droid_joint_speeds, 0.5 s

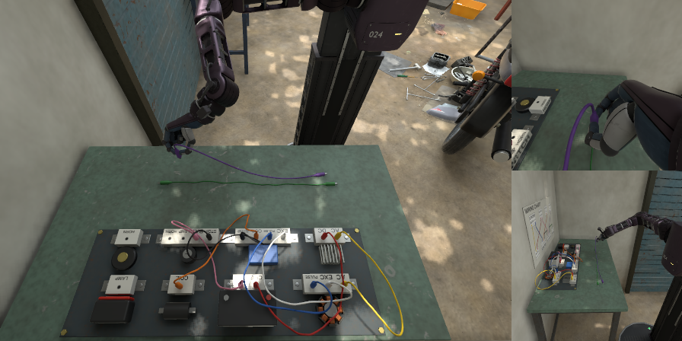R joints 65 90 -88 100 30 -68 155, 420 -579 136, 58 -19 -79, -30 -95 1, 3, tips 14 26 91, 15 45 93, 6 38 52, -8 37 47, -18 35 42. Torso joints 694. Base. Camera 816 -384 636, -56 1 -83, 3 100 0

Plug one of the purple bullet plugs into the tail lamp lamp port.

[0.00, 0.00, 0.00, 0.01, 0.00, -0.01, 0.00, 1.00, 0.000, 0.000, 0.000, 0.000, 0.000, 0.000, 0.000, 0.000, 0.000, 0.000, 0.000, 0.000, 0.000, 0.000, 0.000, 0.000, 0.029, -0.201, 0.221]
